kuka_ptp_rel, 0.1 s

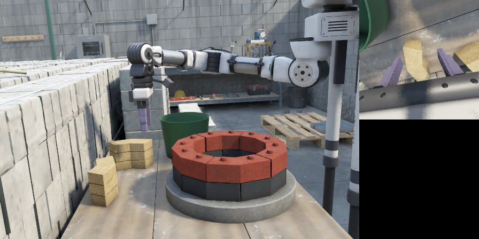R joints 29 95 -82 92 -85 97 -125, 761 160 150, 0 1 -100, -14 99 1, 72. Torso joints 608. Base. Camera 455 1151 389, 19 -96 -22, -98 -18 -5

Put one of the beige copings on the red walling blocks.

PTP_REL {A1 -0.17, A2 -0.36, A3 -0.52, A4 -1.25, A5 -0.39, A6 -0.42, A7 1.03}
